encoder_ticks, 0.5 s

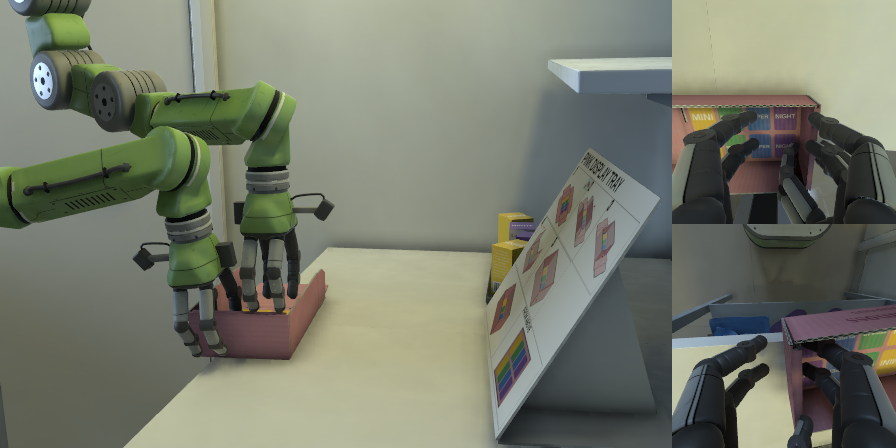R joints -11 -17 45 74 147 115 63, 471 -99 32, 12 12 -99, -1 99 12, 36, tips 19 -26 146, 18 26 147, -18 26 146, -18 -26 146. L joints -27 13 54 27 38 -112 157, 539 -48 78, 2 -4 -100, 5 -100 4, 56, tips 19 34 146, 18 -38 147, -18 -38 147, -18 34 146. Torso joints 755. Base. Camera 868 -1043 405, -23 95 -21, 97 23 -2
1927,1855,2562,2889,3724,3359,2765,36,19,-26,146,18,26,147,-18,26,146,-18,-26,146,1737,2198,2659,2352,2483,772,3831,56,19,34,146,18,-38,147,-18,-38,147,-18,34,146,755,0,0,2048

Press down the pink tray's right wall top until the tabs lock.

1922,1847,2602,2894,3691,3421,2714,36,19,-26,146,18,27,147,-18,26,146,-18,-26,146,1751,2179,2728,2333,2509,694,3864,44,19,24,145,18,-24,144,-18,-23,144,-18,22,144,755,0,0,2048
